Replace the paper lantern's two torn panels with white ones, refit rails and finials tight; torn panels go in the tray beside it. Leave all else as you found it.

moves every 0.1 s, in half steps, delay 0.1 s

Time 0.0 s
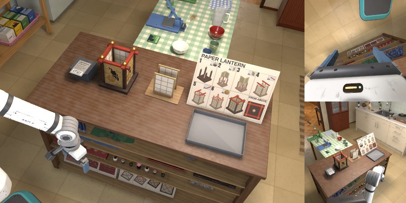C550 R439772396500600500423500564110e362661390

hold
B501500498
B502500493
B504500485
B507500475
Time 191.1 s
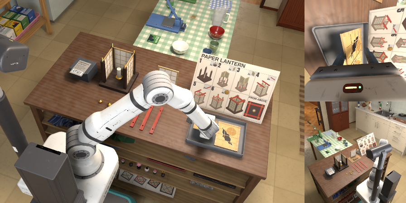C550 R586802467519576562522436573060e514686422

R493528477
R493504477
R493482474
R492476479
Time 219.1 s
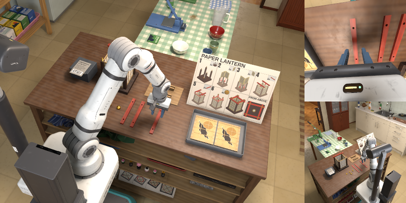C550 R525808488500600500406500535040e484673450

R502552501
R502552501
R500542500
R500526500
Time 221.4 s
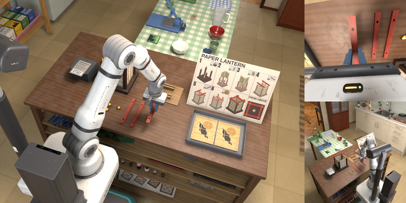C550 R518802494500600500406500535017e478670450

R429418569499546502500
R426422569501572503500
R425424571502588501500
R424426573502590501500
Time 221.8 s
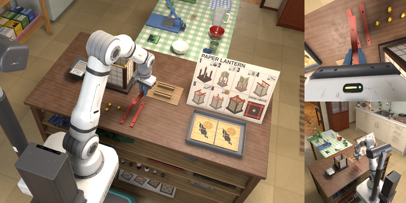C550 R503786508500600499420500560017e466665448

R423428575500590500500
R420430575499590502500
R420432575501592503500
R421436578502590501500
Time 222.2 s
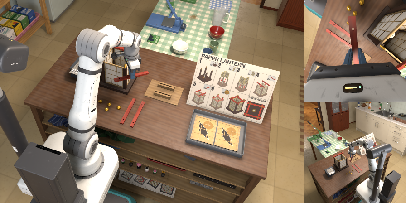C550 R487771523500600499471501596017e457664448

R422444576500580500500
R424454573500566500500
R436476561502542501500
R454496544
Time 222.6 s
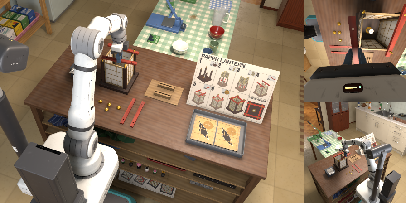C550 R471759538500600499527501596017e452665454

R474520526
R489536510
R497534501
R500522500
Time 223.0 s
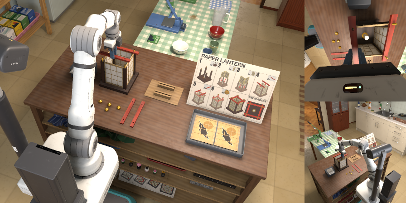C550 R465762545500600500534500594017e450668459

hold
R500504500
hold
hold
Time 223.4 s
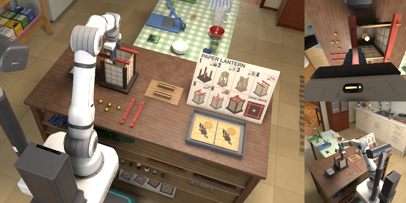C550 R465765545500600500534500594017e451668460

hold
R500502500
R500506500500502500500
R500510500
R500512500
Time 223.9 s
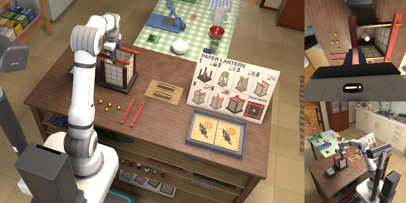C550 R465765545500600500534500594017e451668460

R501512498
R501510498
R500510500
R500512500
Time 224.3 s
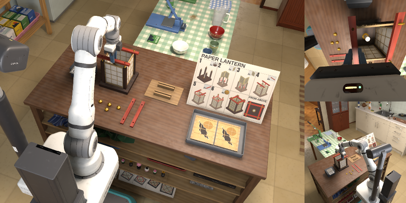C550 R465768545500600500535500594017e451669461

R500514500
R500512500
R500512500
R500510500
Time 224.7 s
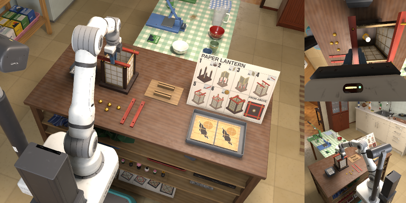C550 R465770545500600500535500594017e451669462

R500512500
R500512500
R500512500
R500510500
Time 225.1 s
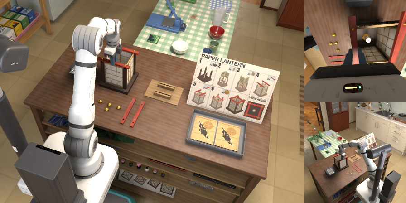C550 R465773545500600500535500594017e451670463

hold
R499504497
hold
hold
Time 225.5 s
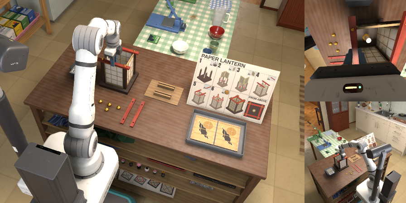C550 R465774545500600500535500594017e451670463

hold
R500500500500500500500
hold
hold
hold
R500500500500500500523
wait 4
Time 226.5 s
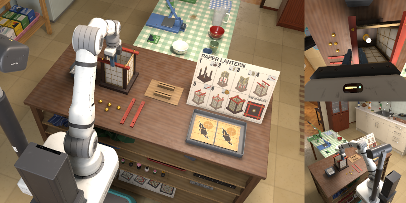C550 R465774545500600500535500594026e451670463

hold
R500492500
R501476498499500502500
R500458496
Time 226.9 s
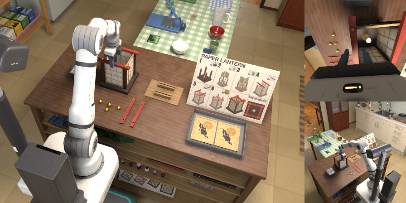C550 R465774545500600500535500594040e451670463

R505446489500496500500
R514450471500482500500
R528466440500456500500
R543494412500430500500
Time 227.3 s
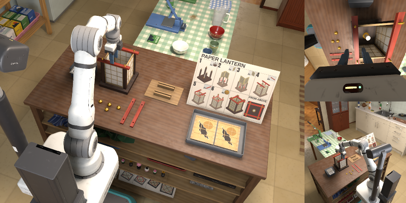C550 R466764542499600500530500595040e451667458

R552522394500412500500
R553546389500402500500
R549566394500398500500
R546584404499396497500
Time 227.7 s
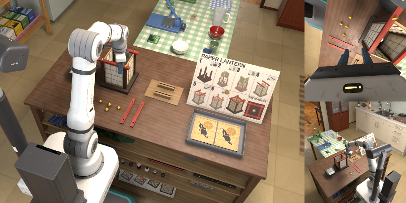C550 R476767523499600500474500597040e453662445

R539600418499396497500
R533610436498404499500
R523614455500422500500
R514608473500446500500
